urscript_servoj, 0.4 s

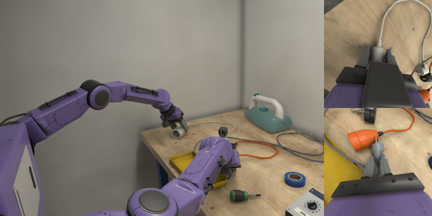R joints 79 -7 100 37 60 47 -27, 728 125 25, 55 49 -67, 78 -58 23, 17. L joints 112 20 -17 44 32 -43 19, 720 523 28, 50 13 -85, 62 -75 25, 46. Torso joints 720. Camera 260 -576 529, 30 90 -31, 93 -35 -9
servoj([1.3777, -0.1149, 1.7405, 0.6496, 1.0542, 0.8179, -0.4754]) # right
rq_move(208) # right
servoj([1.9501, 0.3427, -0.2900, 0.7641, 0.5537, -0.7526, 0.3357]) # left
rq_move(131) # left
set_torso([0.720])

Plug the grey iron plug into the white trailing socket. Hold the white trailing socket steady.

servoj([1.4217, 0.0736, 1.7440, 1.0305, 0.9797, 0.9176, -0.1570]) # right
rq_move(255) # right
servoj([2.1910, 0.4447, -0.1658, 1.1120, 0.5926, -0.5135, 0.1109]) # left
rq_move(158) # left
